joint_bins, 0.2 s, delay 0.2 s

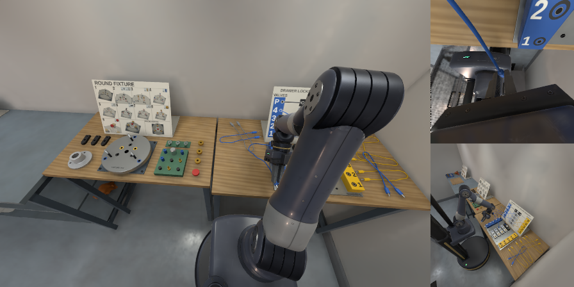R joints 13 33 100 -6 89 -27, 296 -74 104, -68 5 -73, 20 -95 -25, 12. Torso joints 502. Base. Camera 17 158 662, 63 4 -78, 6 -100 0

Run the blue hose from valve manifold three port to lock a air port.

154 120 124 149 129 82 0 128 128 128 128
